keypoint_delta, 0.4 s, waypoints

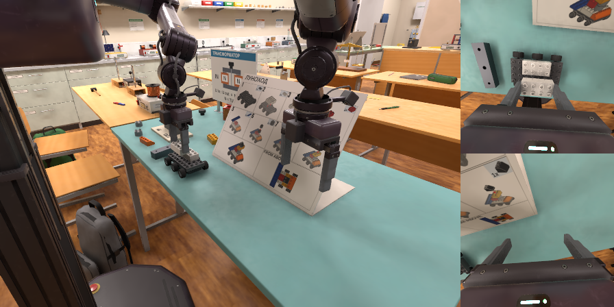R 147 269 465, 0 100 0, 44 0 -90, 110. L -160 316 716, 0 100 1, 60 1 -80, 63. Base. Camera 402, -1 44 90, 100 2 0

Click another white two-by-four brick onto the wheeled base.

R500500501499500499500499499 L499504501496499508507500492 B500500500
